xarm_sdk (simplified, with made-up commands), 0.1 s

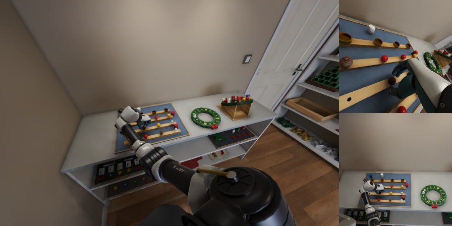R 626 -316 877, 0 0 -100, 34 -94 0, 35, tips 15 21 124, 24 71 126, 7 71 126, -10 41 66, -22 39 60. Base. Camera 72 -61 1473, 58 -53 -63, -66 -75 2
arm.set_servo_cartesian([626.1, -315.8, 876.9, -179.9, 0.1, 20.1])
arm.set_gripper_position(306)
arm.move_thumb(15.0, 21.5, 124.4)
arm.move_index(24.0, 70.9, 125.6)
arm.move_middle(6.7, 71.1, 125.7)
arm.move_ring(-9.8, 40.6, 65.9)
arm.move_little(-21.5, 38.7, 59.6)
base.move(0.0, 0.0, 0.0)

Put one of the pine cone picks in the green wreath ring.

arm.set_servo_cartesian([626.4, -316.0, 870.9, -180.0, 0.0, 20.1])
arm.set_gripper_position(145)
arm.move_thumb(15.0, 30.5, 124.4)
arm.move_index(24.0, 59.9, 125.6)
arm.move_middle(6.7, 60.1, 125.7)
arm.move_little(-21.3, 38.7, 59.6)
